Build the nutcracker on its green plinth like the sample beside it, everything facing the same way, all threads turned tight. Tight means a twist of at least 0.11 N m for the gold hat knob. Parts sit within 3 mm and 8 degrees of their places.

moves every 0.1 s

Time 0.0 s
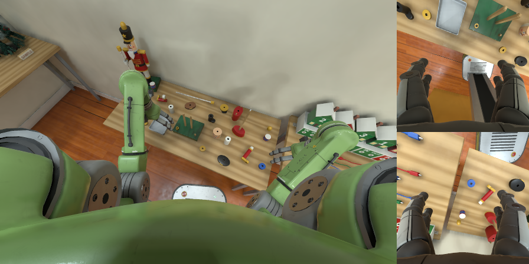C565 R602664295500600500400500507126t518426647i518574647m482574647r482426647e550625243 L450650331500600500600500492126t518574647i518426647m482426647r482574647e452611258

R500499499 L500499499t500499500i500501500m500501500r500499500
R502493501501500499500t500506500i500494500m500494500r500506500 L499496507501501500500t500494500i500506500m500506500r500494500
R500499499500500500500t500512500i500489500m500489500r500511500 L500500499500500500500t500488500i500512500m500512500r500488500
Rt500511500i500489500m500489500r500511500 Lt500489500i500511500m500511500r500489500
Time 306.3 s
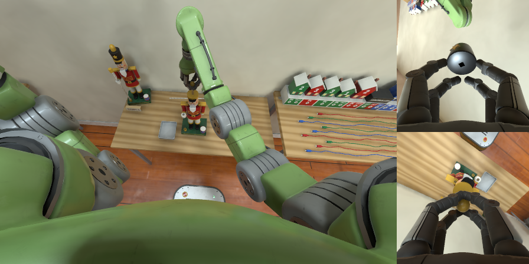C565 R493629370500600500416500445000t519497645i518504646m482503645r482497646e523594304 L450516339566530569425520563052t518531647i518464647m482489642r482511642e414573289

R502499498500441500500 Li503520496
R502500497500441500500 Li503520496
R501500498500440500500 Li503520496
R501499498500444500500 Li503520496
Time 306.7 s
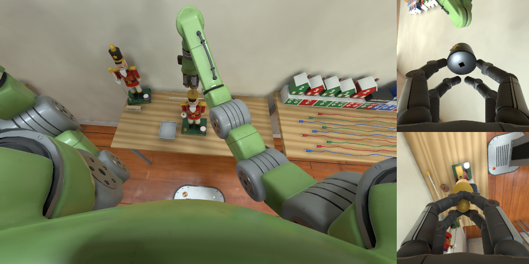C565 R493629370500600500475500403000t519497645i518504646m482503645r482497646e523594305 L450516339566530569425520563052t518531647i518464647m482489642r482511642e414573289

R501499498500464500500 Li503520496
R502499498500486500500 Li503520496
Rt499512494i500481489m500482490r500520489 Li503520496
Rt499509496i500484492m500485493r500517492 Li503520496
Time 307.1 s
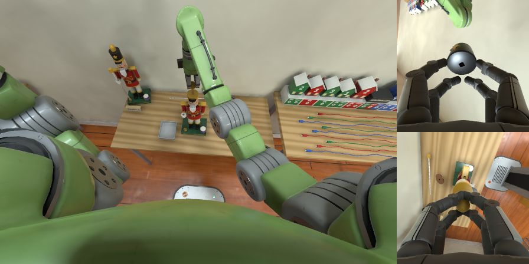C565 R493629370500600500519500402000t519497645i518504646m482503645r482497646e523594304 L450516339566530569425520563052t518531647i518464647m482489642r482511642e414573289

Li503520496
Rr500517491 Li503520496
Ri500485492r500516491 Li503520496
Ri500486493m500486493r500515492 Li503520496
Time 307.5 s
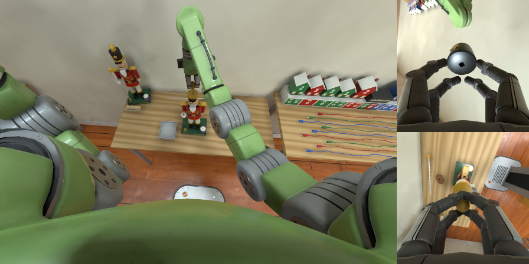C565 R493629370500600500518500402000t519497646i518503646m482503646r482497646e523594304 L450516339566530569425520563052t518531647i518464647m482489642r482511642e414573289

Li503520496
Li503520496
Rt499509496i500487493m500487493r500514492 Li503520496
Li503520496
R502498498500487500500t499508496 Li503520496
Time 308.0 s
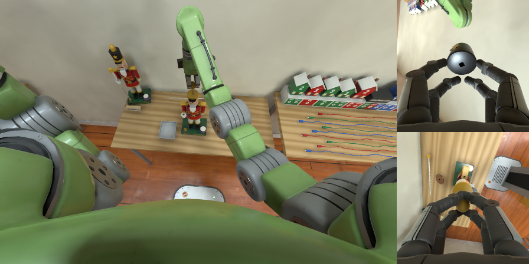C565 R493629370500600500520500402000t519497646i518503646m482503645r482497646e523594304 L450516339566530569425520563052t518531647i518464647m482489642r482511642e414573289

R502498498500465500500i500488494m500488494r500513493 Li503520496
R501499498500447500500i500487494r500514493 Li503520496
R501499498500441500500t499510495i500485492m500485493r500516492 Li503520496
R501499498500454500500t499511494i500483490m500483491r500518490 Li503520496
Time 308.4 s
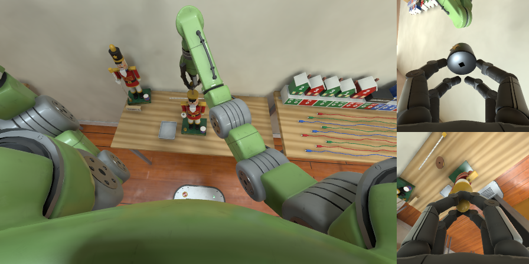C565 R493628370501600500580499440000t519497646i518503646m482503646r482497646e523593304 L450516339566530569425520563052t518531647i518464647m482489642r482511642e414573289

R502499499500476501500t499512493i500482489m500482490r500519489 Li503520496
Ri500482490 Li503520496
Rt499514493i500480489m500481489r500521488 Li503520496
R501499498t499513494i500481490m500482490r500520489 Li503520496
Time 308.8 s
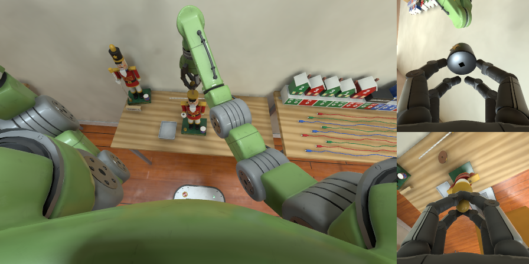C565 R493629370500600500586500449000t519497646i518503646m482503645r482497646e523594305 L450516339566530569425520563052t518531647i518464647m482489642r482511642e414573289

R501498498t499510495i500485492m500485492r500517491 Li503520496
Rt499497498i500499497m500500497r500502496 Li503520496
Rt499484501i500516501m500516501r500484500 Li503520496
Rt499480501i500523502m500522502r500478501 Li503520496
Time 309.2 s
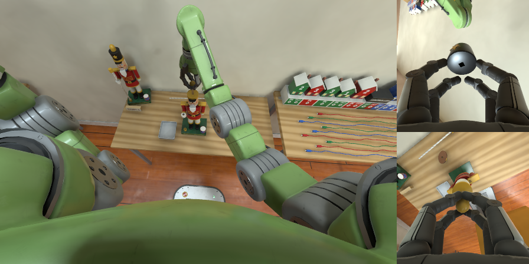C565 R493628370500600500586500449005t518488646i518510645m482510645r482490645e523593305 L450516339566530569425520563052t518531647i518464647m482489642r482511642e414573289

Rt500479501i500524502m500523502r500476502 Li503520496
Rt500490501i500513501m500512501r500487501 Li503520496
R501499498500512500500t500497500i500504500m500504500r500496500 Li503520496
R501499498500533500500 Li503520496
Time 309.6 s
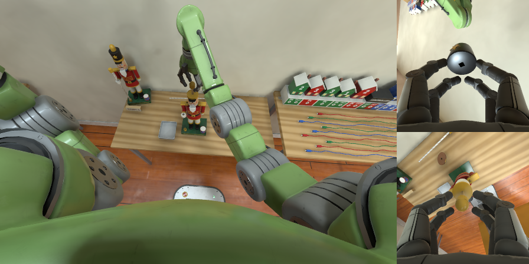C565 R493628370500600500579500439036t518474647i518527647m482526647r482474647e523593304 L450516339566530569425520563052t518531647i518464647m482489642r482511642e414573289

R501500498500549500500i500499500 Li503520496
R501500498500555500500r500501500 Li503520496
R502499498500555500500 Li503520496
R502499498500555500500 Li503520496
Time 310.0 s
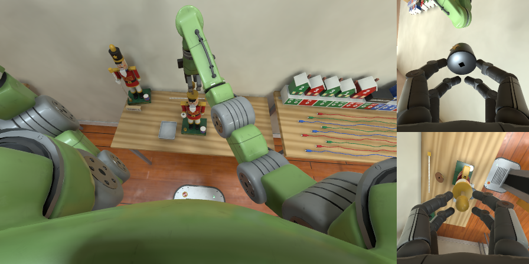C565 R493628370500600500513500401035t518475646i518526647m482526647r482474647e524589303 L450516339566530569425520563052t518531647i518464647m482489642r482511642e414573289

R500499499500555499500 Li503520496
R497499501500555499500 Li503520496
R496499503500555500500 Li503520496
R498500505500555500500 Li503520496
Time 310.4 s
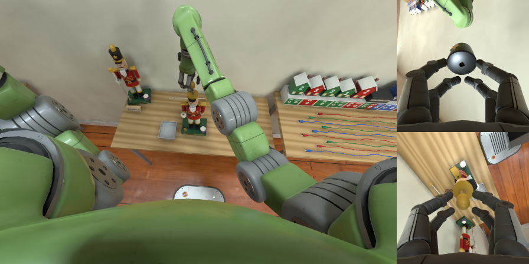C565 R492629371500600499438500421035t518475646i518526647m482526647r482475647e523584303 L450516339566530569425520563052t518531647i518464647m482489642r482511642e414573289

R500498507501555500500e499489505 Li503520496
R503499507501556500500e499494507 Li503520496
R504499505500543500500e500496506 Li503520496
R503499502500522500500 Li503520496
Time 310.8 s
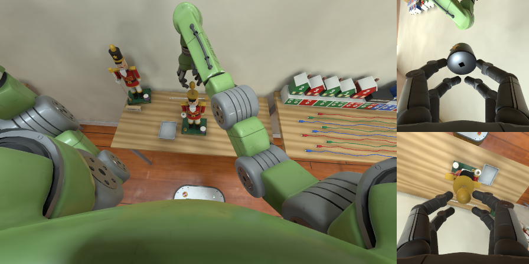C565 R492628374500600499403500477035t518475646i518526647m482526647r482475647e523580305 L450516339566530569425520563052t518531647i518464647m482489642r482511642e414573289

Li503520496
Li503520496
Li503520496
Li503520496
Li503520496
R500499499 Li503520496
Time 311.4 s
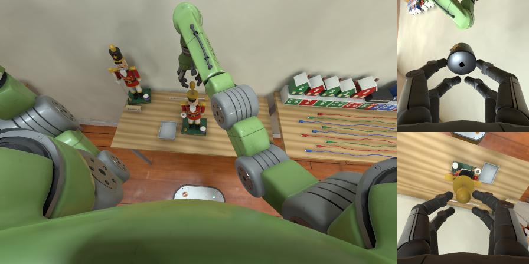C565 R492629375501600500402500479035t518475646i518526647m482526647r482475647e523580305 L450516339566530569425520563052t518531647i518464647m482489642r482511642e414573289

R499498499t500502500i500497500m500497500r500503500 Li503520496
Rt500508500i500491500m500492500r500509500 Li503520496
Rt500502499i500497499m500497499r500503499 Li503520496
Rt500505499i500492498m500492498r500508498 Li503520496
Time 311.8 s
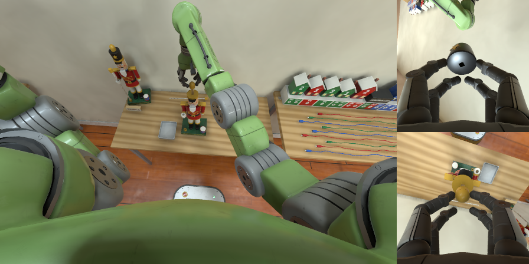C565 R492628375501600500402500479026t518479646i518521646m482521646r482480646e523579305 L450516339566530569425520563052t518531647i518464647m482489642r482511642e414573289

Rt500499500i500496500m500496500r500504500 Li503520496
Rt500499501i500500501 Li503520496
Ri500502500m500497501r500502501 Li503520496
Rt500503499i500496498m500498499r500502499 Li503520496
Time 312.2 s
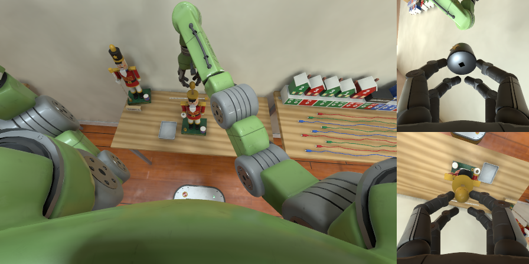C565 R492628375501600500402500479026t518478647i518520647m482516646r482484646e523580305 L450516339566530569425520563052t518531647i518464647m482489642r482511642e414573289

Rt500508498i500489497m500492497r500508497 Li503520496
Rt500511496i500485495m500489495r500512495 Li503520496
Rt500510497 Li503520496
Rm500494498 Li503520496
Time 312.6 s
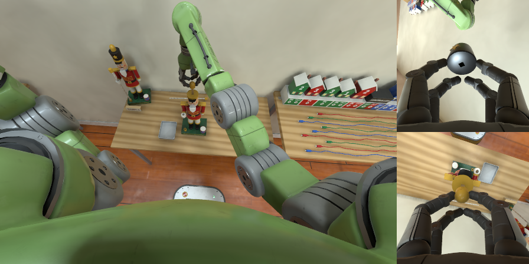C565 R492628375501600500402500479020t518480646i518517646m482507642r482494643e523580305 L450516339566530569425520563052t518531647i518464647m482489642r482511642e414573289

Li503520496
Li503520496
Li503520496
R501499499500498501500t500510497i500485495m500496499r500504499 Li503520496
R499499498500487501500t500511496i500484494m500495498r500505498 Li503520496
R498499497500476500500i500483494 Li503520496
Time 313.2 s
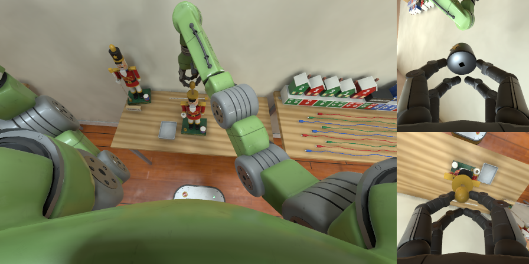C565 R491628375500600500404500472020t518481646i518517646m482507643r482494643e523580305 L450516339566530569425520563052t518531647i518464647m482489642r482511642e414573289

R497500496500469500500r500506498 Li503520496
R497499496501468500500 Li503520496
R497499495500469500500 Li503520496
R498499495500469500500 Li503520496
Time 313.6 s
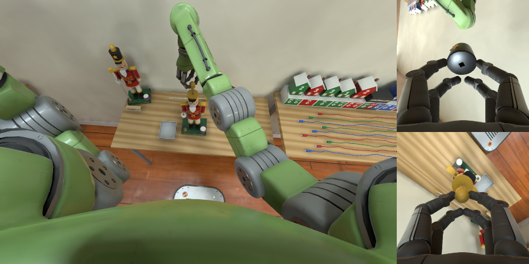C565 R490628374500600500426500433020t518481646i518517646m482507643r482494643e522582305 L450516339566530569425520563052t518531647i518464647m482489642r482511642e414573289

R499499495500468500500 Li503520496
R499500494500468500500 Li503520496
R499499494500469500500 Li503520496
R499499494500471500500 Li503520496
